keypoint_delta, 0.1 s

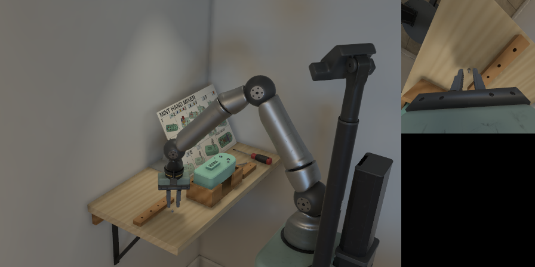R -58 1036 1505, 0 100 0, -99 0 -12, 22. Base. Camera 1080, 2 44 90, 100 -4 0

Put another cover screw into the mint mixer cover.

R499509500500500500500500501 B500500500
